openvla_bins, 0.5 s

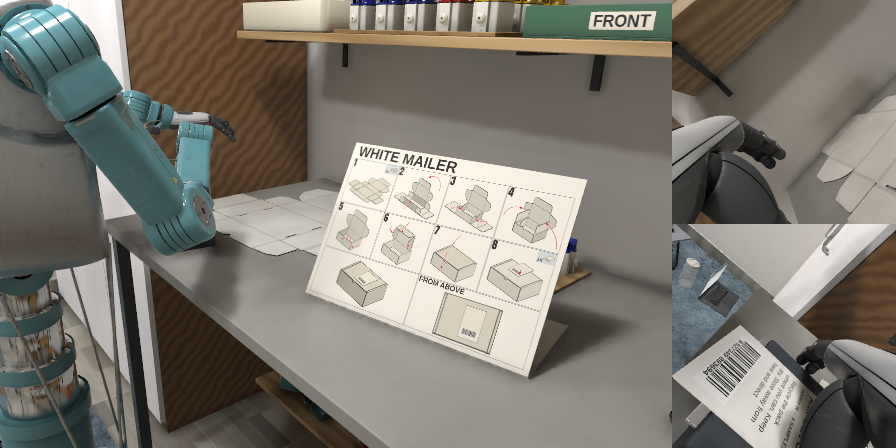R -351 -12 1262, 0 95 32, -50 -28 82, 96, tips 14 -36 106, 21 127 110, 4 127 111. L -322 -199 1469, 43 74 51, -77 60 -21, 95, tips 15 8 124, 21 -102 125, 4 -102 126. Base. Camera 1269, 2 -94 -33

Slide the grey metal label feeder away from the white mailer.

128 129 128 128 128 128 255 129 128 128 128 124 131 128 124 131 128 128 128 128 128 128 252 128 128 128 128 128 128 128 128 128 128 128 128
